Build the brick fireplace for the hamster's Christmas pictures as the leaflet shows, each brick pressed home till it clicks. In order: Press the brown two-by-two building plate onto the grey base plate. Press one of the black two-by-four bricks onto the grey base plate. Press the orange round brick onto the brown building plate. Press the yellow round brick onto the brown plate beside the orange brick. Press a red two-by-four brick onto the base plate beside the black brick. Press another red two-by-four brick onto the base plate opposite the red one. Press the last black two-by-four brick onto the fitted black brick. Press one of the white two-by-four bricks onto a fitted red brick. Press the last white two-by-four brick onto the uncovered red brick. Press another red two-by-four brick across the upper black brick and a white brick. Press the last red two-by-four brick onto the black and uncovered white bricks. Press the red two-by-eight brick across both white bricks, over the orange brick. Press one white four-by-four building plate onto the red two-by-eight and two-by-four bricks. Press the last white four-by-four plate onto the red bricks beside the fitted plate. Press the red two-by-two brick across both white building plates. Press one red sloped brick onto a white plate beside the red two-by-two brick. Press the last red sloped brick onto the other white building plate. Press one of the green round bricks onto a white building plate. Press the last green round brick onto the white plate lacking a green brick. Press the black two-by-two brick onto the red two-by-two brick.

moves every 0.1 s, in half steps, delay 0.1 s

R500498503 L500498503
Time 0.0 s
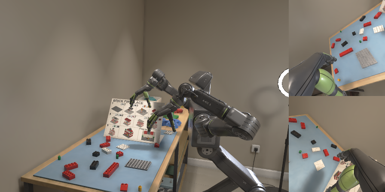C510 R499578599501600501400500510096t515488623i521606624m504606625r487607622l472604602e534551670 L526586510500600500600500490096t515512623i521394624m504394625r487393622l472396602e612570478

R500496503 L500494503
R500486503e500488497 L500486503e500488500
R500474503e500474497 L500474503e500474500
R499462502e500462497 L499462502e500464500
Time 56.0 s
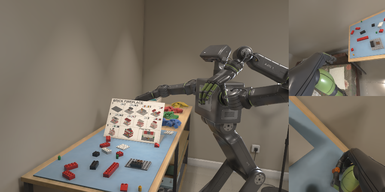C510 R453648715500600500400500510003t517533606i518559608m506543567r490540559l479539554e545569704 L578545484500600500597500524096t515512623i521394624m504394625r487393622l472396602e670530481

R504454498m500500497l500501498
R510428490
R521408483500498500500m500501498r500501499l500501499
R531400476
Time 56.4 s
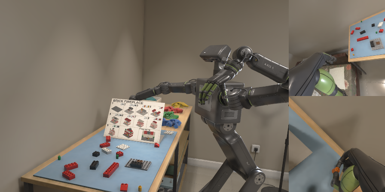C510 R454637713500600500400500509003t518533606i518559608m506543564r490541557l478541552e548563709 L578545484500600500597500524096t515512623i521394624m504394625r487393622l472396602e670530481

R536398470500498500500
R537400468m500501500r499501499e546462532
R537400468501498498500
R535400467
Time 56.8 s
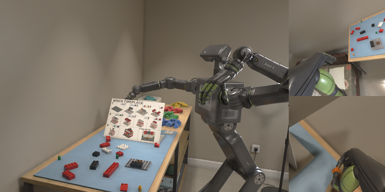C510 R461615707499600500400499508004t518533606i518559608m506545563r490542556l478541551e559554717 L578545484500600500597500524096t515512623i521394624m504394625r487393622l472396602e670529481

R535404467498496499500
R537402465
R539404462
R540408450500498497500
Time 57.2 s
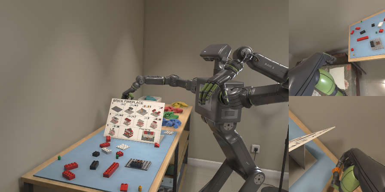C510 R469594700499600500400499507004t518533606i518559608m506545563r490542556l478541551e566550721 L578545484500600500597500524096t515512623i521394624m504394625r487393622l472396602e670529481

R540420438500496497500
R538432424
R537446415
R534460406500498500500
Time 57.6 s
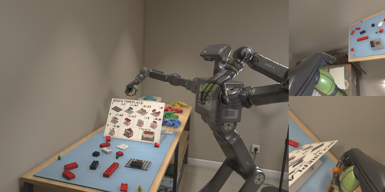C510 R478578686500600500400500505004t518533606i518559608m506545563r490542556l478541551e568548722 L578545484500600500597500524096t515512623i521394624m504394625r487393622l472396602e670529481

R535474398500496500500e472484484
R532486396e466478479
R529494396
R530498395500498500500
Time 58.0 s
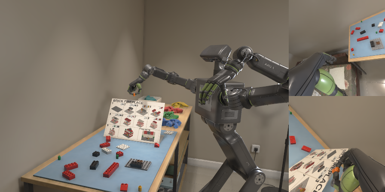C510 R485573664500600500400500503004t518533606i518559608m506545563r490542556l478541551e562545719 L578545484500600500597500524096t515512623i521394624m504394625r487393622l472396602e670529481

R529498396500496500500
R529500396
R530500395498498499500
R530498395e441470439
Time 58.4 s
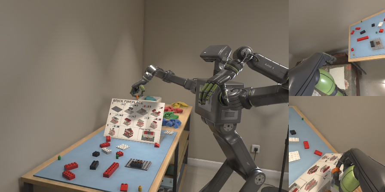C510 R492573641500600500400500502004t518533606i518559608m506545563r490542556l478541551e551541711 L578545484500600500597500524096t515512623i521394624m504394625r487393622l472396602e670530481

R529498396500498500500e443468433
R531498397500496500500e444470425
R531500397i502492495r500501500e446476419
R531498397e450476411
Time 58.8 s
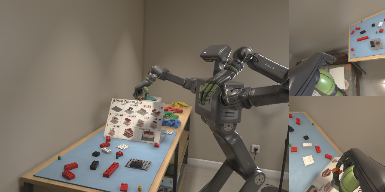C510 R498574621500600501400500500004t518533606i518559608m506545563r490542556l478541551e538534697 L578545484500600500597500524096t515512623i521394624m504394625r487393622l472396602e670530481

R531500397498498499500e456478403
R529500396e461480400
R529506396500498500500e468484397
R525518401500496500500e475494398
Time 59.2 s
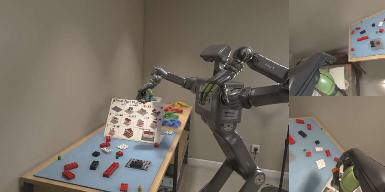C510 R505574595501600500400501499004t518533606i519559608m506545563r490543556l478541551e528529676 L578545484500600500597500524096t515512623i521394624m504394625r487393622l472396602e670529481

R521530403e479504399
R514546410499498502500
R506560419499498502500
R500574427
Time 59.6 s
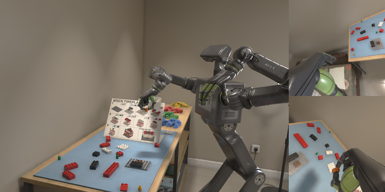C510 R509583574500600501400500497004t518533606i519559608m506545563r490543556l478541551e523530654 L578545483500600500597500524096t515512623i521394624m504394625r487393622l472396602e670529481

R495582438499498502500
R491590446e497548442
R488594453499498502500e500550447
R487594457e502554454
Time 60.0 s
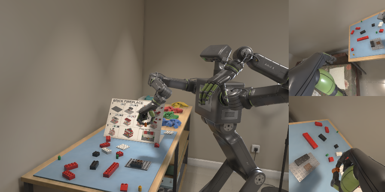C510 R507601560500600501400500496004t518533606i519559608m506545563r490543556l478541551e522540639 L578545484500600500597500524096t515512623i521394624m504394625r487393622l472396602e670529481

R487596457500498500500e506556452
R486594456500496500500
R486592459
R488592460497498500500e519584459
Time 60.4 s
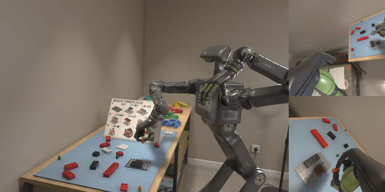C510 R504622550501600501400501494004t518533606i519559608m506545563r490543556l478541551e523552628 L578545484500600500597500524096t515512623i521394624m504394625r487393622l472396602e669530481

R488588466e524600468
R491572478499498502500e525588481
R496548492e519560492
R499522502t501505498e510532497
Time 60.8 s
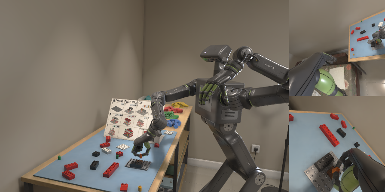C510 R502640543501600501400501492004t518533606i519559608m506545563r490543556l478541551e528571621 L578545484500600500597500524096t515512623i521394624m504394625r487393622l472396602e670530481

R500506503
hold
hold
hold
hold
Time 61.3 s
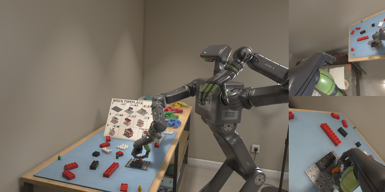C510 R502642543500600501400500492004t518533606i519559608m506545563r490543556l478541551e529575620 L578545484500600500597500524096t515512623i521394624m504394625r487393622l472396602e670529481

R501498506
hold
hold
hold
R502504504503500502500
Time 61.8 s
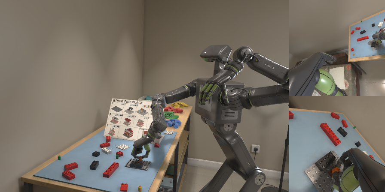C510 R502642543500600501400500492004t518533606i519559608m506545563r490543556l478541551e529575621 L578545484500600500597500524096t515512623i521394624m504394625r487393622l472396602e670530481

R502512504505500504500e509516492
R503512502e510522493
R503508502500500503500e508520496
hold
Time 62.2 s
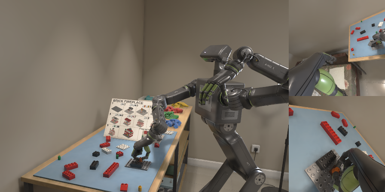C510 R502644544499600503400499492004t518533606i519559608m506545563r490543556l478541551e530577620 L578545484500600500597500524096t515512623i521394624m504394625r487393622l472396602e670529481

hold
hold
hold
Rt500508497i501490494
R499498502i502489493e506512499
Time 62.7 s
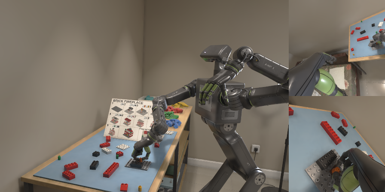C510 R502644544498600503400498492004t518533606i519559608m506545563r490543556l478541551e530579620 L578545484500600500597500524096t515512623i521394624m504394625r487393622l472396602e670529481

R499500502e507518500
R500504503t501509496e507518500
R503506502e507516500
R503512502e508518499
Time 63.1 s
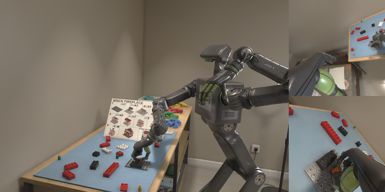C510 R502645544498600503400498492004t518533606i520558608m506545563r490543556l478541551e531581621 L578545484500600500597500524096t515512623i521394624m504394625r487393622l472396602e670529481

R503514502e510520497
R505514504e510520497
R505514504501500498500
hold
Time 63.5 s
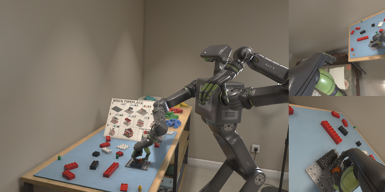C510 R502646544497600502400497492004t518533606i521559607m506545563r490543556l478541551e533585621 L578545484500600500597500524096t515512623i521394624m504394625r487393622l472396602e670530481

hold
R502508504t501504499i500494498
R502506504t500501500i500499500
R502502501t500498500i500502500
R500500503t500495500i500504500
R500498503
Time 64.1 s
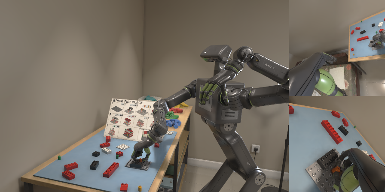C510 R502646544498600503400498492005t518533606i521560607m506545563r490543556l478541551e533585621 L578545484500600500597500524096t515512623i521394624m504394625r487393622l472396602e670530481

R500496503
R502490501i499502500m500499505r500499502l500499501
R502486501i498502500m500500506r500498506l501498505
R502478501m500500506r500499504l500499504
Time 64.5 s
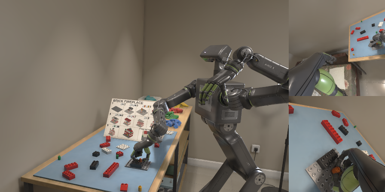C510 R502646544498600503400498492011t518528606i520564607m506545564r490542557l478541551e533585621 L578545484500600500597500524096t515512623i521394624m504394625r487393622l472396602e670530481

R503470502t500499501i498502501m500500506l500499503
R515464507m500499505r500500502l500500502
R528462509i499501500
R534470511r500500502l501500502
